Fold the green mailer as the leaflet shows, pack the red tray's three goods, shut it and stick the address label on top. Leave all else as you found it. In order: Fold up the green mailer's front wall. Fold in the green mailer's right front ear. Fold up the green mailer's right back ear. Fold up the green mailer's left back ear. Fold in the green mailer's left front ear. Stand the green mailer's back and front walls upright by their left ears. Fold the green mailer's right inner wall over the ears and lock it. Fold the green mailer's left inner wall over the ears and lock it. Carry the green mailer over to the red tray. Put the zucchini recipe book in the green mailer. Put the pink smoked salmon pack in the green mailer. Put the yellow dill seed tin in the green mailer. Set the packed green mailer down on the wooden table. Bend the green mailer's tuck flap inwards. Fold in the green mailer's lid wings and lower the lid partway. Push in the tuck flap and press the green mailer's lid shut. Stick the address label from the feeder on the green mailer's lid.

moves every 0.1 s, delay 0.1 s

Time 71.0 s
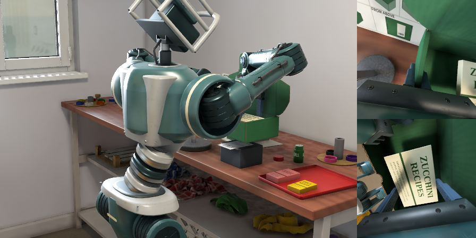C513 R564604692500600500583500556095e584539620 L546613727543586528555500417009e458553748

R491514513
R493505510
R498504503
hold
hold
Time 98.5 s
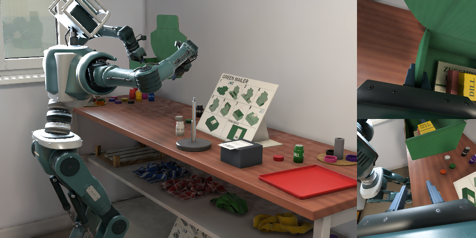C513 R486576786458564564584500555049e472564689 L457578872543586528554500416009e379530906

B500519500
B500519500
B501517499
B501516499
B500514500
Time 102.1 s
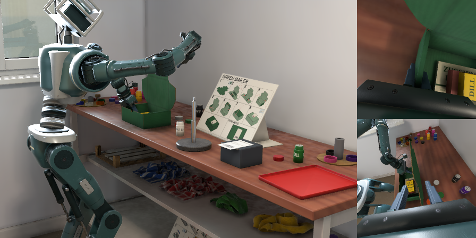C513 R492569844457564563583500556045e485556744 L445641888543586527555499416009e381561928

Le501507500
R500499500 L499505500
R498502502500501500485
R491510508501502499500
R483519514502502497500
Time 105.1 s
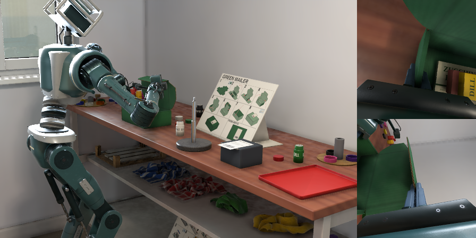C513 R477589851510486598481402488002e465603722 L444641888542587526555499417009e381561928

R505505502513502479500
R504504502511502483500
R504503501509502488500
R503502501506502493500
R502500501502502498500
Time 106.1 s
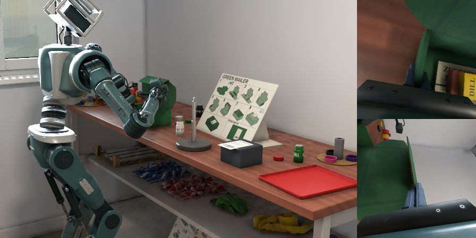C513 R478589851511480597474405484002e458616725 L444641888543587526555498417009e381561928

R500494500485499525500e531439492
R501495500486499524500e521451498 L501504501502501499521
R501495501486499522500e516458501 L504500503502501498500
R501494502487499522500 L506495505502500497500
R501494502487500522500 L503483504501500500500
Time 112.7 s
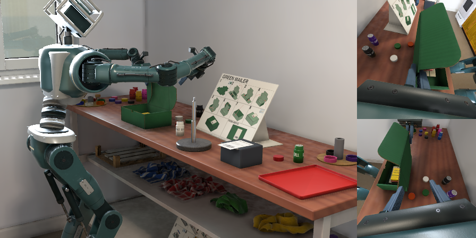C513 R508589846452565559566482573066e487568756 L460599889542565436414507450006e363566934

R499515502496500503500
R500503499
hold
R501500500500500500500
hold
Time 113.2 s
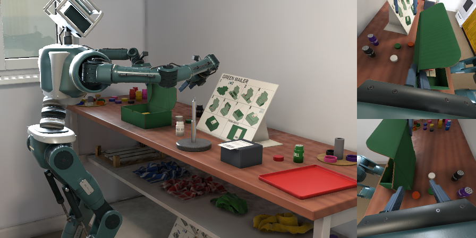C513 R507597847446566553565494575066e487571762 L460599889542565436414507450006e363566934

R498500500
R488500499501499499500
R479500497501499498500e499499479
R477501494
R479501493
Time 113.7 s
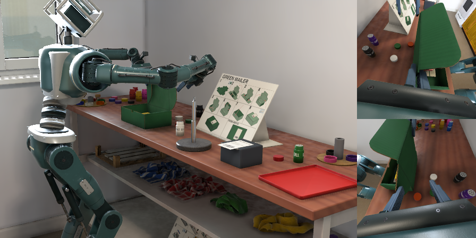C513 R504597847446566553565492576066e487571758 L460599889542565436414507450006e363565934

R480502495
R480502499
R479502503
R478502506501499500493
R478501507
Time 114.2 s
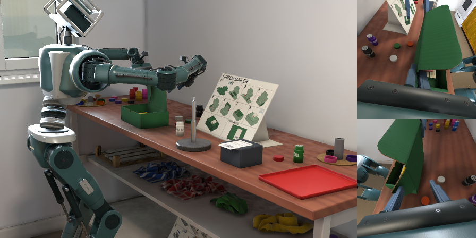C513 R492598844446566552564492576066e486572750 L459599889541565436413507451006e363565934

R479501509500501500490
R482501512
R486501514500501501484
R491500513501502501500e501498505
R496499511501504500479
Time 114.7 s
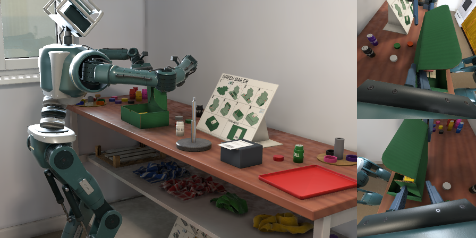C513 R482599849447566553564492576043e486573750 L459599889541565436413507451006e363565934

R501499509501506500500
R503499508501507501483
R505500507501508501500
R504500506501508500493
R503500504500507500495
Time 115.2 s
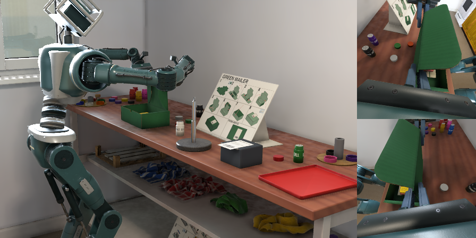C513 R482598853452565559572491569011e486572750 L460599889542565436413507450006e363565934

R502500502500505500500 L501500498500500500490
hold
R500500501501500500516 L499500498500501500516
R498500499500496500500 L495500496501504499500
R495500497500491500528 L492501495502507498525
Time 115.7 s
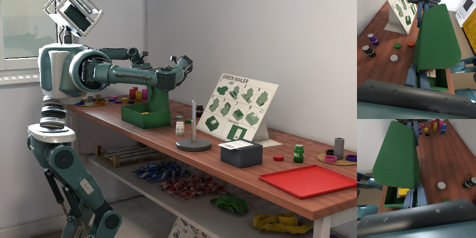C513 R483598854456565563577491563007e486572748 L460599889542565436413507450011e363565934

R494501496500485499500 L492501495501514499500
R495501496499480499522 L494501497501520501519
R497500497498478499500e504496528 L496501498501522502500
R498501497499480498500 L496501498502520500500
R496505495501486496500 L493504497504514497500e510498497
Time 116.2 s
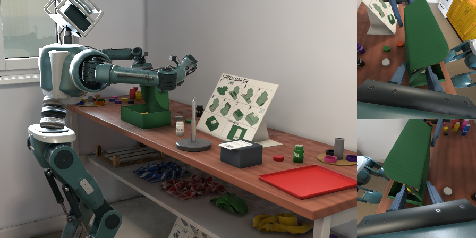C513 R480598852441566546555492583048e487572757 L456599887522566429403508477048e369567932

R493509493503492493500 L491509496505508495497e497496501
R490512490507497489500 L487512494508504490500
R488513489510499485494 L485515493510501485496
R487514489512500483500 L484515492512500483500
R487514490512500482494 L485515492512500483497
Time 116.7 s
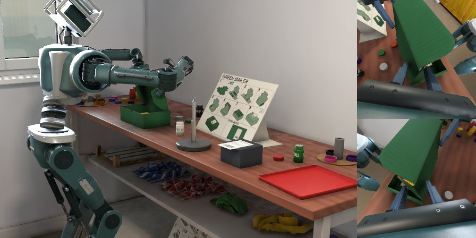C513 R477603848444572542541479589047e486574752 L452603885520572433403521493042e364567934

R489515490511500483500 L487515493511500483500
R491514492510500486497 L489515495510500485500
R495509496506500492500e495499485 L494509497506500492500
hold
hold
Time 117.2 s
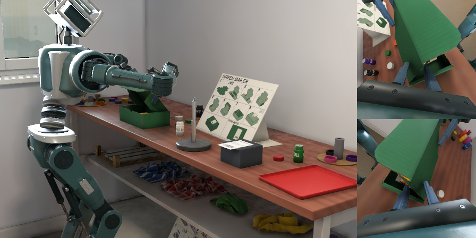C513 R471610843467574558529449581036e483575737 L444611881543574449414551501039e351569936

hold
hold
R498507497503500494497 L497506499504500494497
R496513495507500488500 L494512498508500489495e484499501
R495512495508500488500 L493513497508500489500
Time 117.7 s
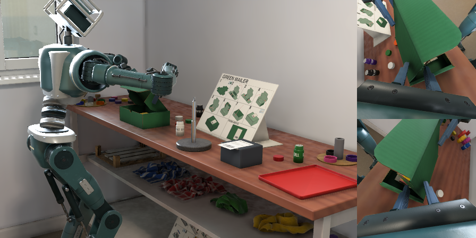C513 R471611843470574560528447580036e482575735 L444612881546574451415553502037e350569936

R496509497505499491511 L495509499507501492511
R499505497498494492500 L497506501508506499500
R502502497491489492500 L498502503511511505500
R503500498488486492500 L499500503512514508500
R503500497488487492500 L497498504511512509540
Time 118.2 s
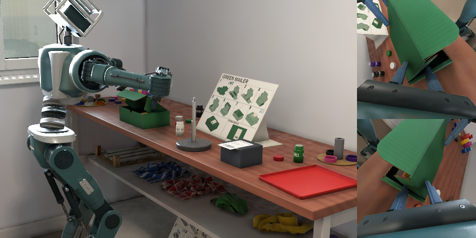C513 R470615841478578559510441580045e481576733 L442616881548578459421558519046e348568936

R502499498493492495500 L490490510508500512540
R500500499497497499500 L482482516505487515540
L480479515504481516540
L483481511503479517538e502478498
L488484502503477518500e514478496
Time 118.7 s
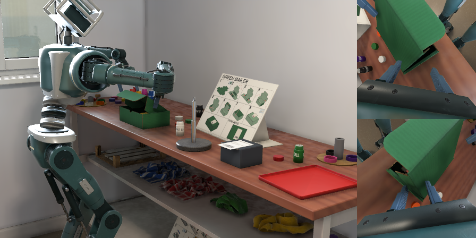C513 R471615840478585547495451587045e484574739 L435610886529592472408535519081e352560935

L492486495503476519500
L495489489504476520500
L500491484504476520500
L511495473504476519500
L520501463503477518500e558483472
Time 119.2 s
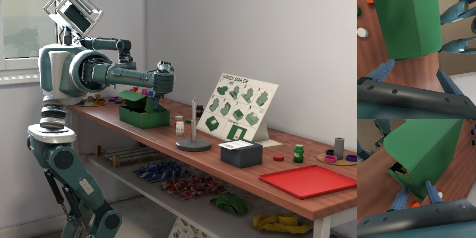C513 R471615840478585547495451587045e484574739 L431602883503599485403499476110e366549931

L523505460503479517500
R502500500499501500525 L523508463502483513500
R510496501495509500500 L522516465501490507500
R518492502490518500500 L519521470
R523489503487523501500 L511514483
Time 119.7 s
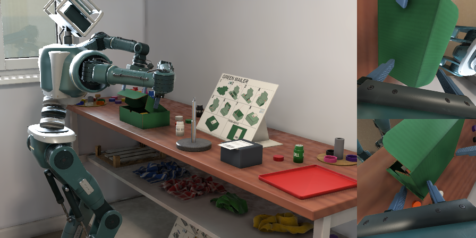C513 R472614840480587546500454589056e484573740 L443606863481597487420477444110e395546916

R525488504486525501500e507482522 L504505495
R524493512485526501500e507483533
R523499522485527501500e506484545 L500501500
R520507535485528501500e504489560 Le500499499
R517512544485528501500e498493571
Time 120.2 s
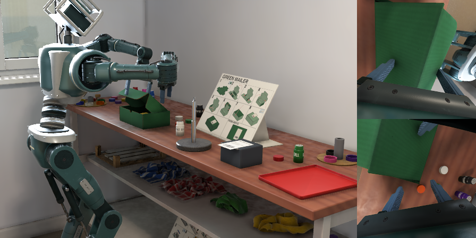C513 R485610846495596527544478587070e487564757 L446609859481597487420477444110e399548913

R515514547485527501500
R512515545486525501500
R503521538491518500500
R493529529495510500500
R485533520498504500500
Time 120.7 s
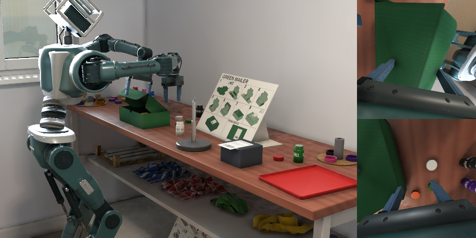C513 R491618869500600502580499560070e481564794 L446610859481597487420477444110e399548913

R481532512
R487521505
hold
hold
hold
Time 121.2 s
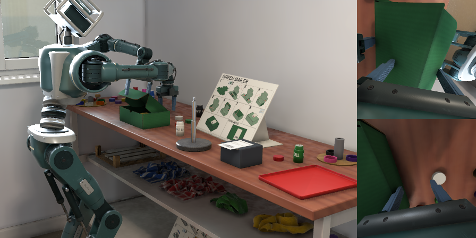C513 R485631875500600500582500557070e477570801 L446610859481597487420477444110e399548913

hold
hold
L500501500
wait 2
R496500500 L498505498503500495488
R493500499 L497508497507500490475
R494500498500501500500 L499508499509500487500
R498500499 L503507502508500487472
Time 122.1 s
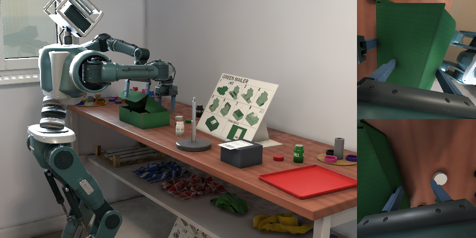C513 R483631875500600500582500557070e477570800 L446611858489599492419487443100e398546913

L505506504507500489500e497488498
L506504505506500491478e499490497
L505503504505501494500
L504502503502500498491
L504502503501500499500
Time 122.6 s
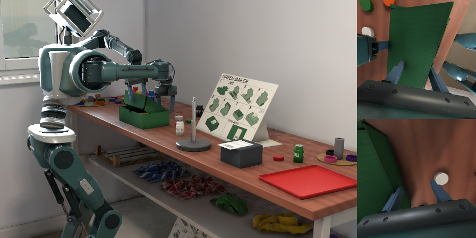C513 R483631875500600500582500557070e478570800 L448614860509599506418510443063e396541912

L503504502501500498500
L501508501503500495500
L500511500505500493510
L499512500505500493500
L497512498504500495508
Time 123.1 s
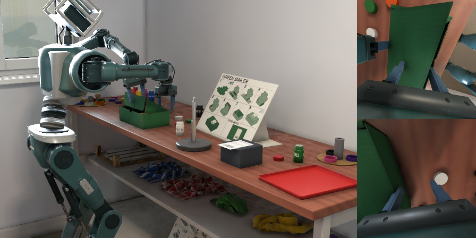C513 R483631875501600500582499557069e478570800 L448616860516598511419519444065e397540911

L495508496499500502500
L493506495493500509513
L491507494493500510500
R501497501 L491510494496500507512
R504479503 L491512494496500506500
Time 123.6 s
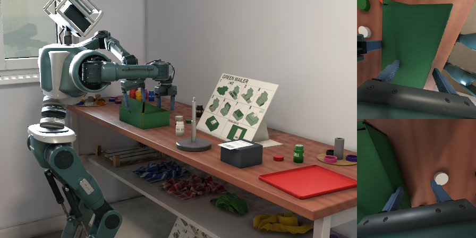C513 R483631875500600500582500557070e478570800 L445620858512599508419514444088e398543912

R508459502500500500465e499478501 L493512496495500507500
R508456490e505475489 L495512497495500507500
R506463475e511478474 L497507499496500506500
R503475460 L496487501e494494503
R501484450 L494466507499500502460e486481506
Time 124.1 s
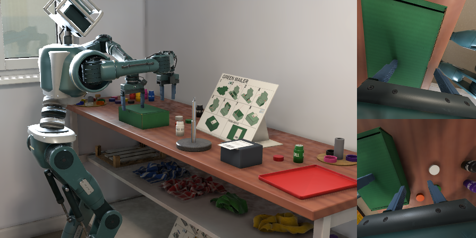C513 R486614871500600500582500557051e480561796 L442625856502600501418502443095e399548913

R499489446 L489467522500500501460e474482516
R501490447500500500500 L484479537500500500460
R508489450503498498500 L481488545500500500460
R516487452507497496500 L480491548500501500460
R527484456511496493500 L480492549500501501460
